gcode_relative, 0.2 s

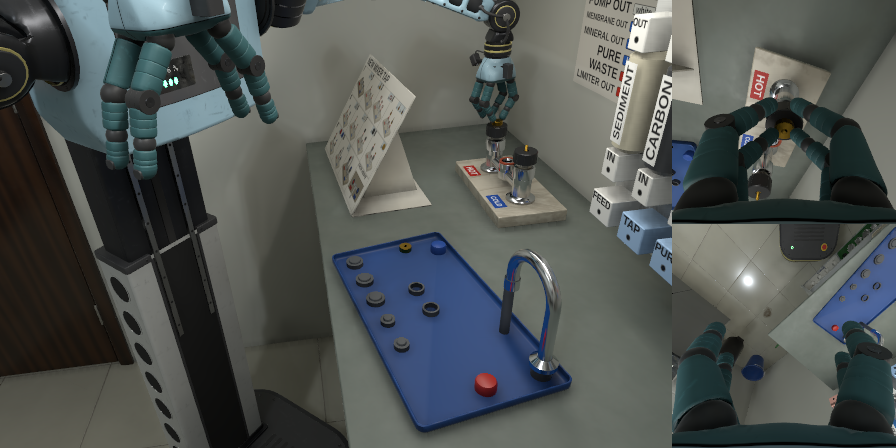R 365 -188 445, 0 0 -100, 0 100 0, 112, tips 19 -66 131, 19 66 131, -19 66 131, -19 -66 131. L 270 707 167, 1 -1 -100, 50 87 0, 11, tips 19 14 131, 19 -14 131, -19 -13 131, -19 15 131. Base. Camera 717 -435 586, -56 66 -51, 79 61 -7

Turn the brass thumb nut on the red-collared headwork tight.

T2 G91 G1 X6.1 Y4.0 Z-3.1 A0.1 B0.0 C-22.7 S11.6
T2 M100 (ring) 0.0 -1.2 -0.3
